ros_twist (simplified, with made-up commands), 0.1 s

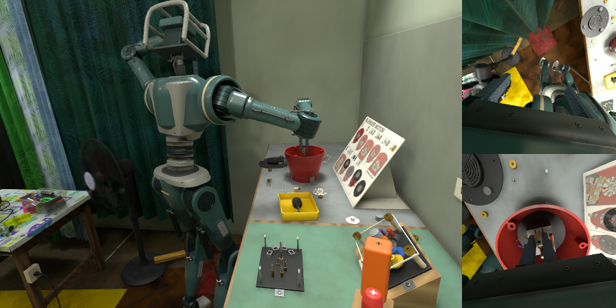R 468 -303 141, 0 0 -100, 56 -83 0, 14. L 247 252 523, 0 0 -100, 0 -100 0, 110. Base. Camera -626 -983 541, 64 70 -30, 72 -69 -8

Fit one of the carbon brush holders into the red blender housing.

right_twist: {linear: {x: 0.000, y: 0.000, z: 0.000}, angular: {x: 0.00, y: 0.00, z: 0.00}}
right_gripper: {position: 0.011}
left_twist: {linear: {x: 0.000, y: 0.000, z: 0.000}, angular: {x: 0.00, y: 0.00, z: 0.00}}
left_gripper: {position: 0.110}
cmd_vel: {linear: {x: 0.000, y: 0.000}, angular: {z: 0.00}}
